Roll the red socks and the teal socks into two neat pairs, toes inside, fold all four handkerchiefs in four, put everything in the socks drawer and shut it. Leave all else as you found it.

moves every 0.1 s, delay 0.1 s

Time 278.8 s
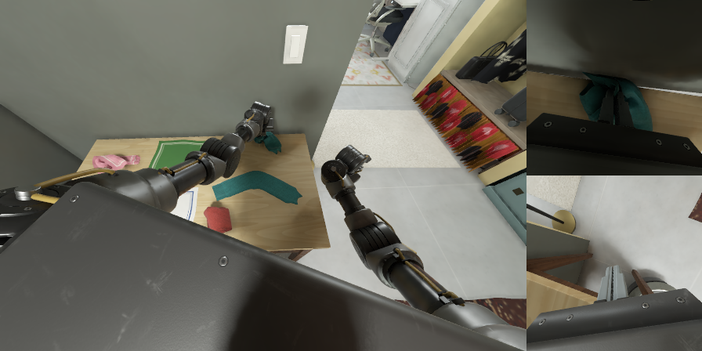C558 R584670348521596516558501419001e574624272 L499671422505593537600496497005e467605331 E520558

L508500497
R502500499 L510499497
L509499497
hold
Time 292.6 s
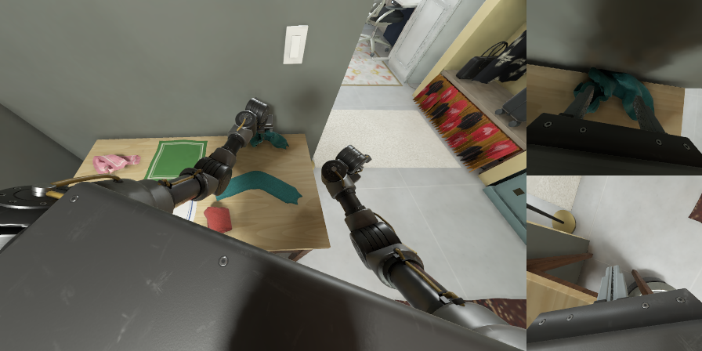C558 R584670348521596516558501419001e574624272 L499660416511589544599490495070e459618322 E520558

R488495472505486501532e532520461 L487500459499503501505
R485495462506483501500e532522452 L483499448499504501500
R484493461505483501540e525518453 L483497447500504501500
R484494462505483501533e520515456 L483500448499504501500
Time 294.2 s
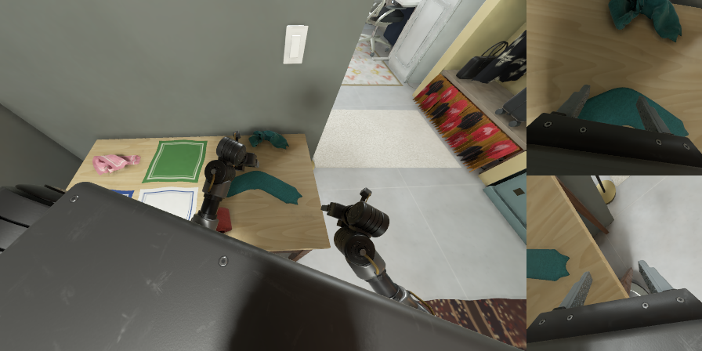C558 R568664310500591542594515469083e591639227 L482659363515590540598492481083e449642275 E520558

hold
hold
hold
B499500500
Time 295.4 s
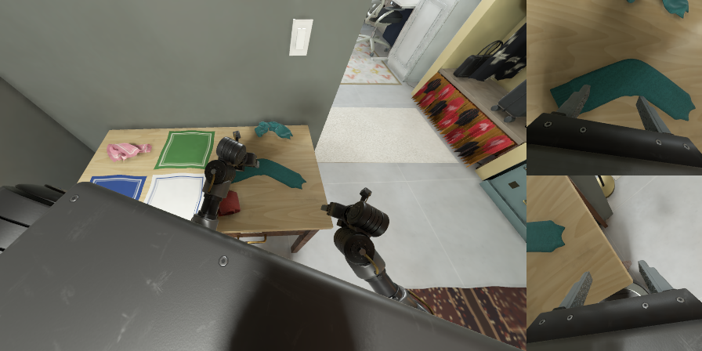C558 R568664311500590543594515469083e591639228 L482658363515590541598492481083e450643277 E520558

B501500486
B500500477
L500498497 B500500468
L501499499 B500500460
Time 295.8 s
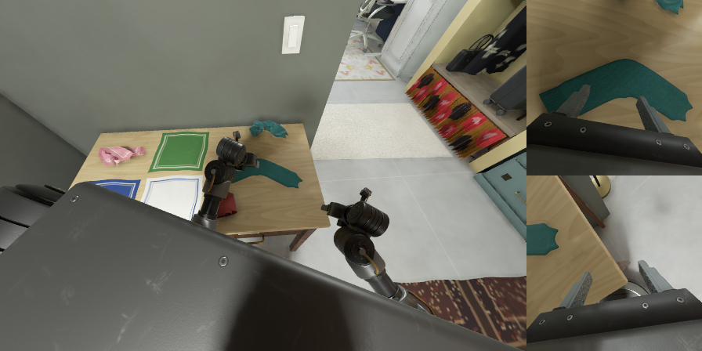C558 R568664310500591542594515469083e591639225 L482659363515590540598492481083e450642276 E520558

R501500500 B500500452
B500500446
R501500499 B500500440
L501499499 B500500435
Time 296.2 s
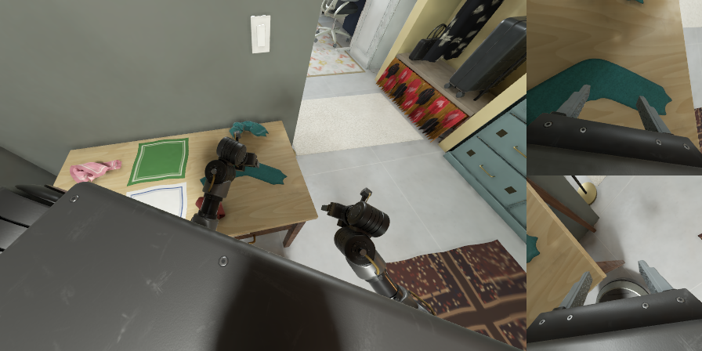C558 R568664310500591542594515469083e591639224 L482659363515590540598492481083e450642276 E520558

B500500430
B500500426
B500500423
B500500420
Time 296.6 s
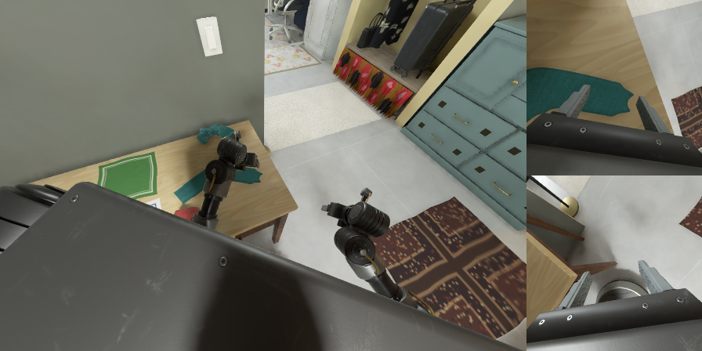C558 R568664310500591542594515469083e591639223 L482659363515590540598492481083e451642277 E520558

B500500419
B500500417
B500500418
B500500420
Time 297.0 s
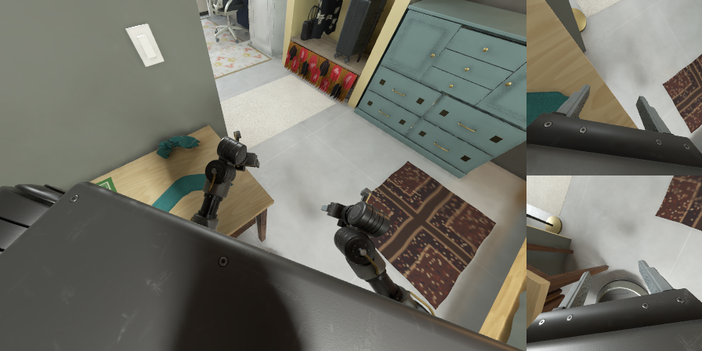C558 R568664310500591542594515469083e591639226 L482659363515590540598492481083e449642276 E520558

B500500423
B500500426
B500500430
B500500434
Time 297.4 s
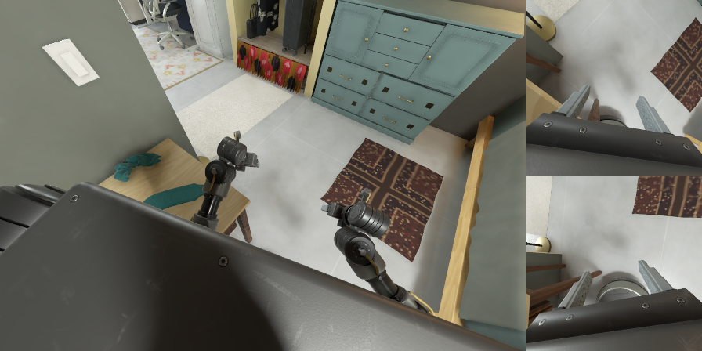C558 R568664310500591542594515469083e591639224 L482659363515590540598492481083e450642277 E520558

B500500441
B500500446
B500500453
B500500461
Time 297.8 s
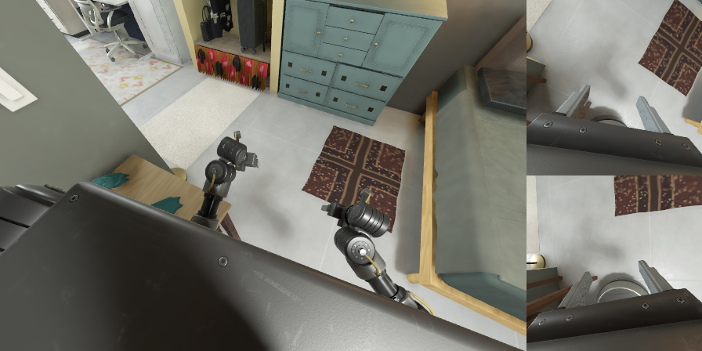C558 R568664310500591542594515469083e591639225 L482659363515590540598493481083e450642277 E520558

L499500500 B500500468
R499500501 B500500476
L499500500 B500500485
L499500500 B500500493
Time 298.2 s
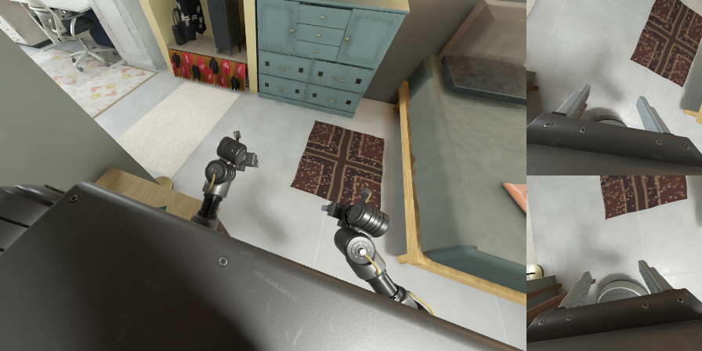C558 R568664310500591542594515469083e590639226 L482659363515590540598493481083e449642276 E520558

B503500498
B512500500
R500500501 B522500501
B532500501
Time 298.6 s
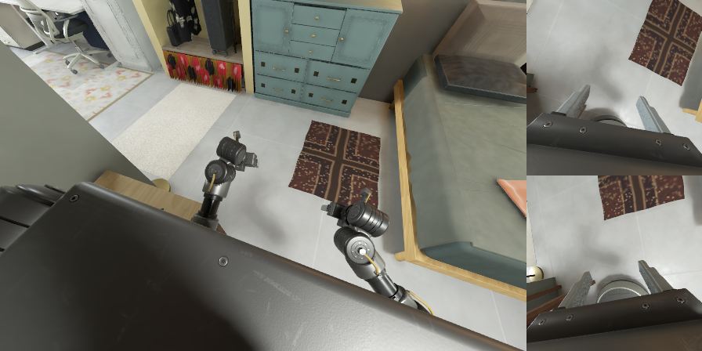C558 R568664311500590543594515469083e592639230 L482658364515590541598492481083e450643279 E520558

L501502503 B541500501
B548500500
B555500500
B560500500
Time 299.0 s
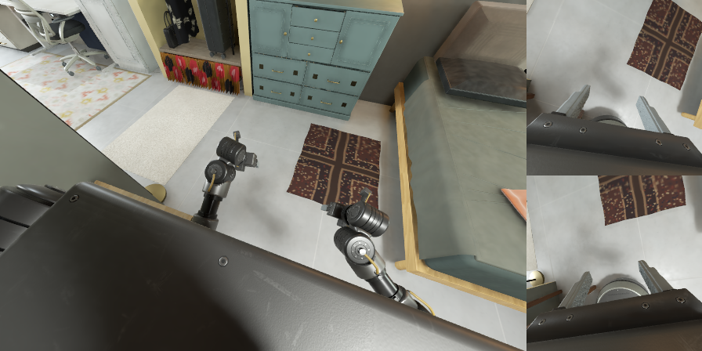C558 R568664310500591542594515469083e592639230 L482659363515590540598492481083e450642279 E520558

B564500500
B567500499
B568500499
B565500499
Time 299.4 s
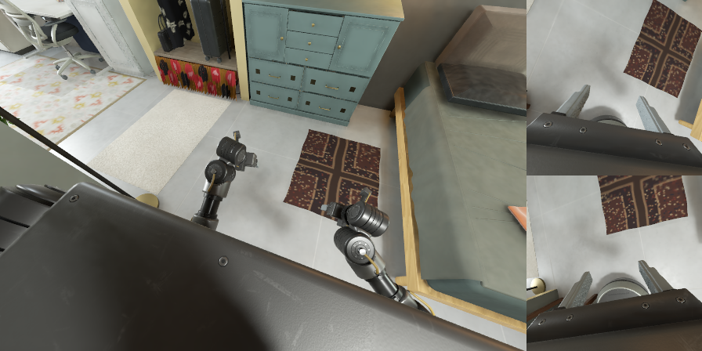C558 R568664310500591542594515469083e592639230 L482659363515590540598492481083e450642279 E520558

B564500500
B560500500
B555500499
B548500499
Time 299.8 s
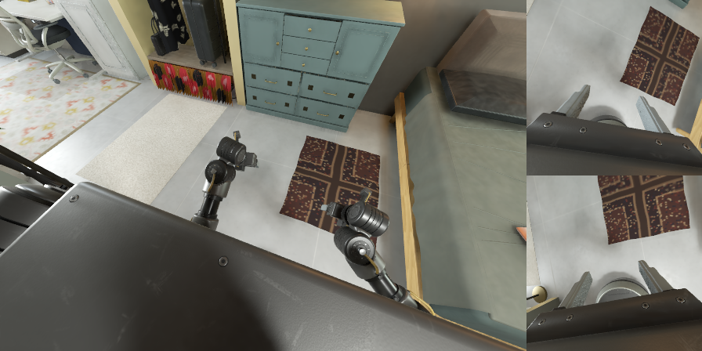C558 R568664310500591542594515469083e592639229 L482659363515590540598492481083e450642278 E520558

B540500500
B532500500
B523500500
B512500500
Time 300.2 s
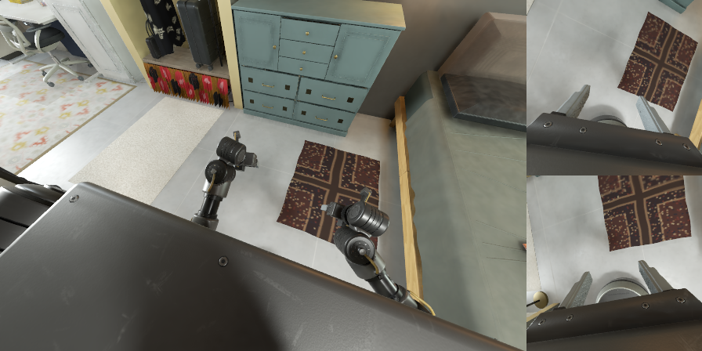C558 R568664310500591542594515469083e591639227 L482659363515591540598492481083e449642276 E520558

B504500501
B502500504
B503500509
B506500515
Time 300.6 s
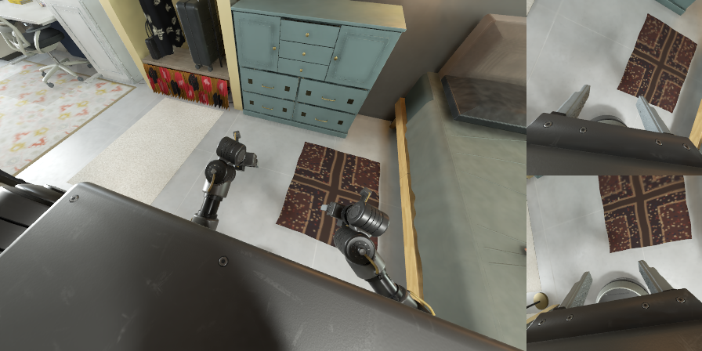C558 R568664310500591542594515469083e591639228 L482659363515590540598492481083e449642276 E520558

B509500520
B511500525
L499500500 B514500530
R499500500 B516500535
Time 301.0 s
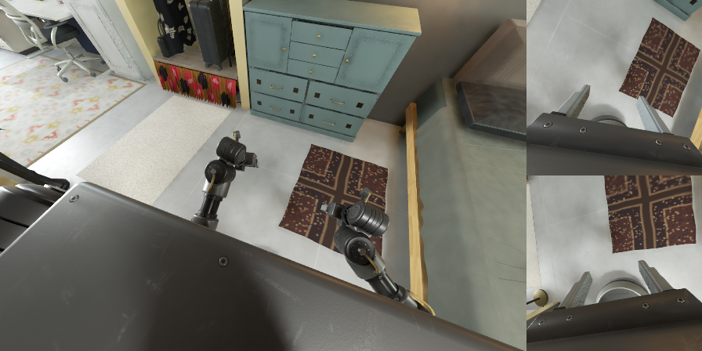C558 R568664310500591542594515469083e591639229 L482659363515590540598492481083e448642276 E520558

L499500500 B518501540
B520501545
B522501547
B524501551
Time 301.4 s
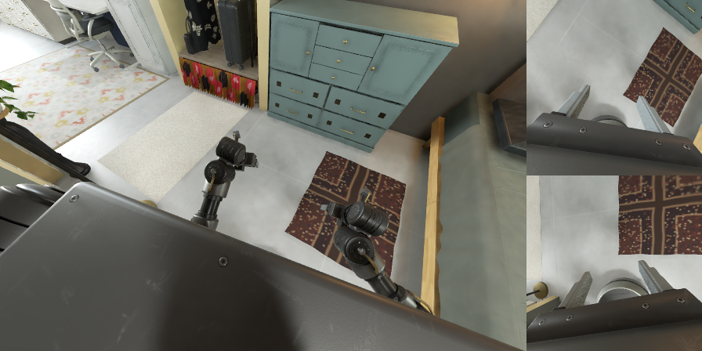C558 R568664310500591542594515469083e591639230 L482659363515590540598492481083e448642276 E520558

B526501556
B527502561
R499500501 B529502565
L498500500500499500500 B531502567
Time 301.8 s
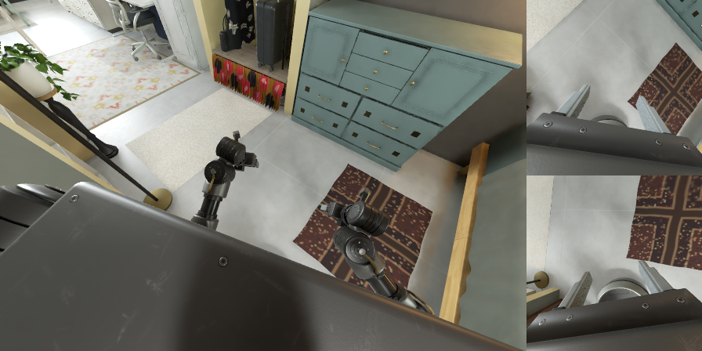C558 R568664310500591542594515469083e591639231 L481659363515590540598493481083e448642276 E520558

L499500500 B532502569
B533502572
B535503575
R499499500500499500500 B536503578
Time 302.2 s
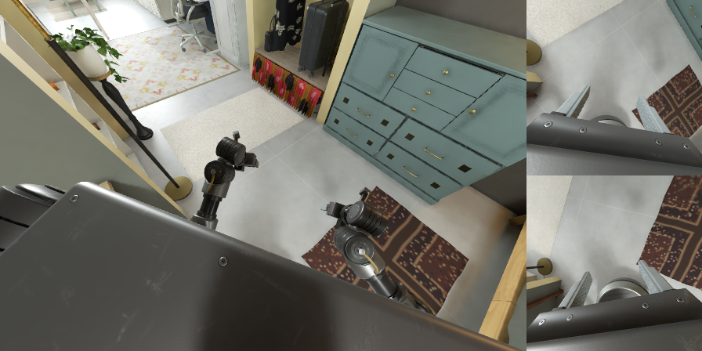C558 R567664310500591542594515469083e591639227 L481659363514590540598493482083e448642276 E520558

R499500501 B536503579
B537503581
B538503582
L499500500 B539503583
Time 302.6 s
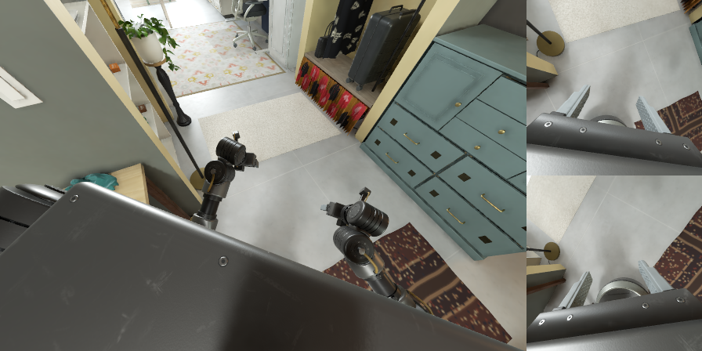C558 R567664310499591542594515470083e590639232 L481659363514590540598493482083e447642276 E520558

B538503584
B539504585
B539504585
B538503582
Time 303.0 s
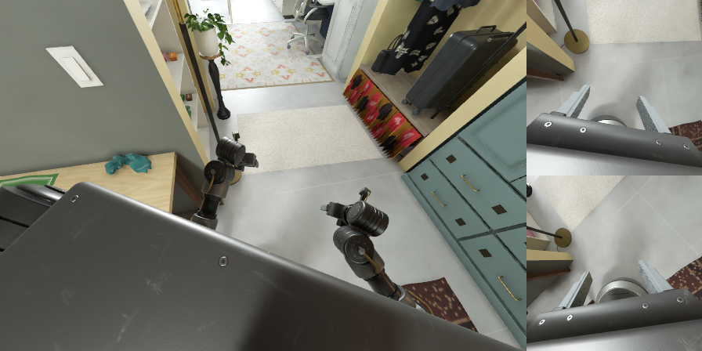C558 R567664310499591542594515470083e590639232 L481659363514590540598493482083e447642276 E520558

B538503582
B538504583
B538504583
B537503577
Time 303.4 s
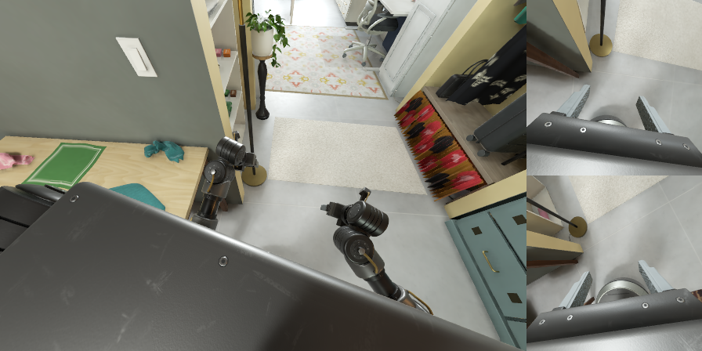C558 R567664310499591542594515470083e590639232 L481659363514590540598493482083e447642276 E520558

B536503575
R500499499 B535503577
B533503574
B533503572
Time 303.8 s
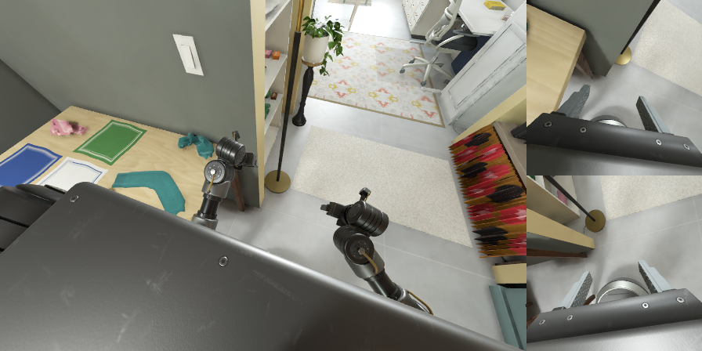C558 R567664310499591542594515470083e590639232 L481659363514590540598493482083e447642276 E520558

B531503567
B530503565
B529503561
L500500500 B527502555
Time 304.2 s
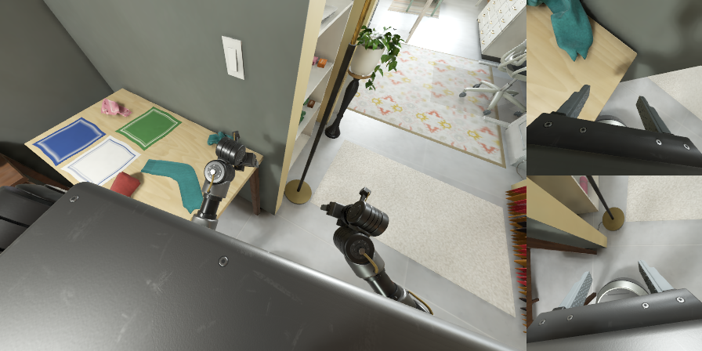C558 R567664310499591542594515470083e590639231 L481659363514590540598492482083e448642276 E520558

B524502551
B523502549
R500499499 L500499499 B521502544
B519502540
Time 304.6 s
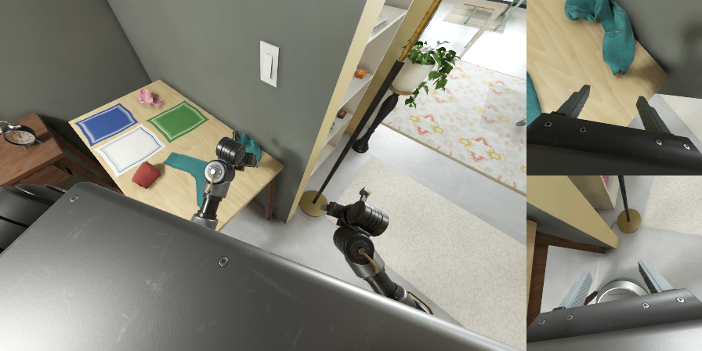C558 R568664310499591542594515470083e590639230 L481659363514590540598492482083e448642276 E520558

L501500500 B517502535
R500500499 B515502530
B513501525
B510501521
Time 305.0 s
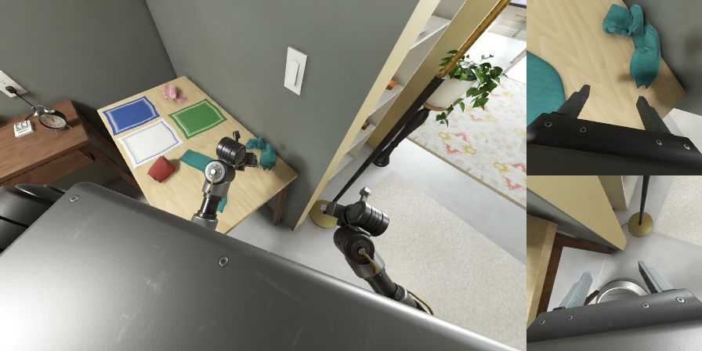C558 R568664310499591542594515470083e590639228 L482659363514590540598492482083e448642276 E520558

B508501517
R501499499500501500500 L501500499500501500500 B506501513
B504501509
hold
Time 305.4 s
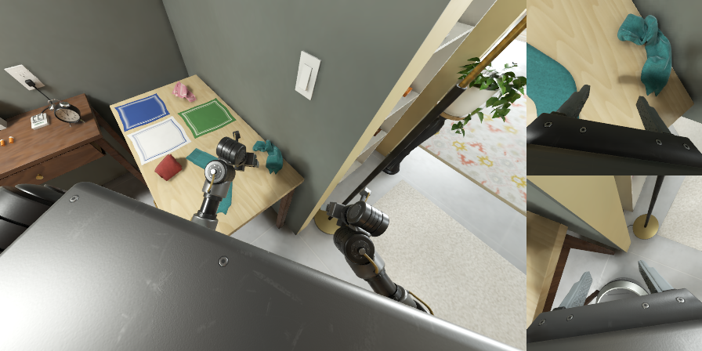C558 R568664310500591542594514469083e591639227 L482659363515590540598492481083e449642275 E520558

hold
hold
hold
hold
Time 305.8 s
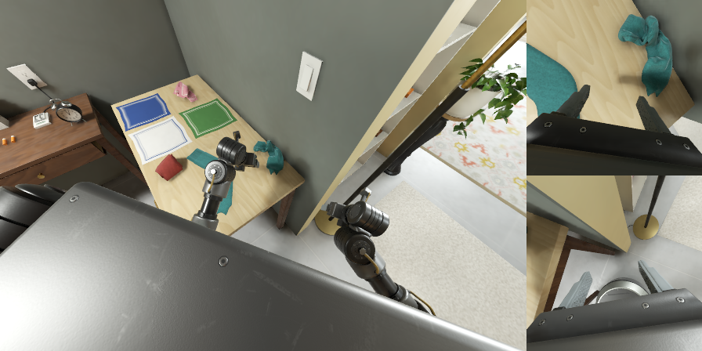C558 R568664310500591542594515469083e591639227 L482659363515590540598492481083e449642276 E520558

hold
hold
L500499500
hold
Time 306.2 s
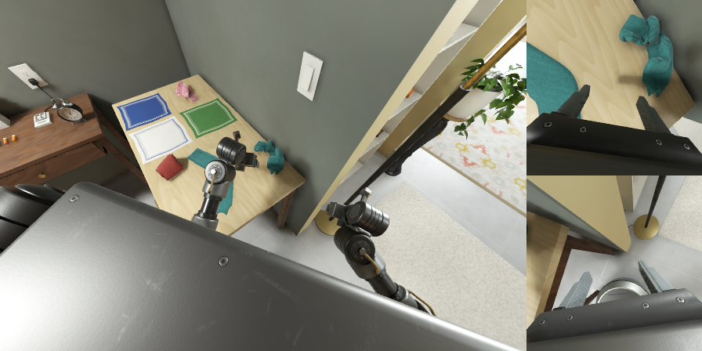C558 R568664310500591542594515469083e591639227 L482659363515590540598492481083e449642276 E520558

hold
hold
B500500500 E496497
E486491
E478487
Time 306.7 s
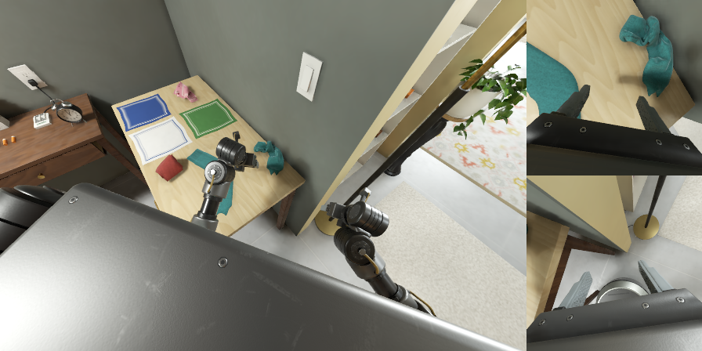C558 R566664311499591542595515471083e591639228 L480659362514590540598492483083e448643274 E519557

E481489
hold
hold
hold
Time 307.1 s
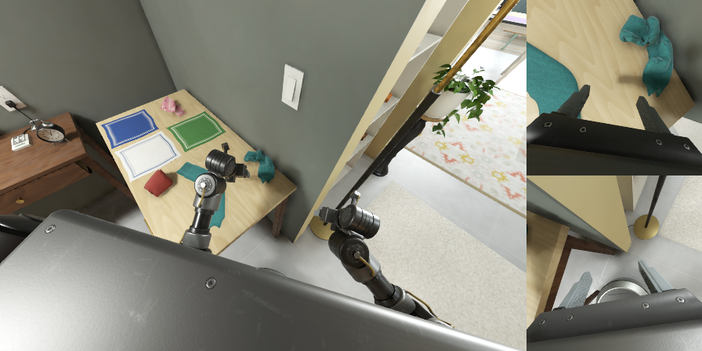C555 R561665315496591542596515477083e591640234 L471660360511590541599492490083e446643270 E515555

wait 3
B500500501
B500500510
B500500526
L498500500 B500500543
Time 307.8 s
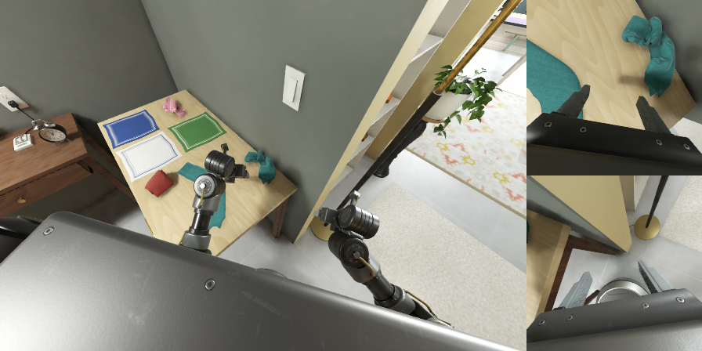C555 R561665315496591542596515477083e591640234 L471660360511590541599493490083e445643271 E515555

R498500501 B500500552
B500500551
B500500540
B499500522
